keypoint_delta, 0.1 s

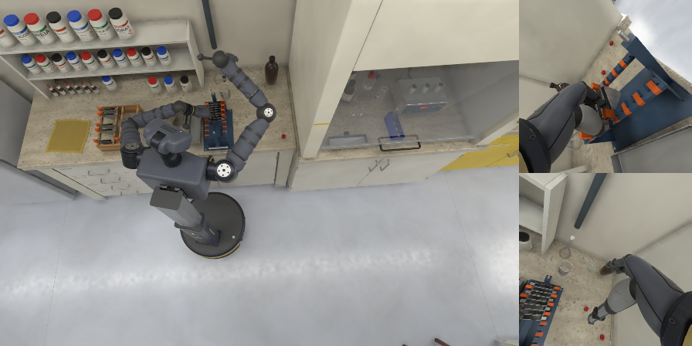R -176 1211 1029, 0 100 0, 18 0 98, 96, tips 15 -12 123, 21 106 124, 4 106 125, -13 107 122, -28 104 102. L -333 1532 937, 3 97 25, -100 5 -8, 8, tips 16 -30 125, 16 -61 126, 7 -44 65, -10 -42 57, -21 -41 52. Base. Camera 1690, -1 93 36, 100 1 0

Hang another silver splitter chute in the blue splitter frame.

R500500500 L500498500496501500505500501t500501500i500500500m500500500r500501500l500500501 B500500500
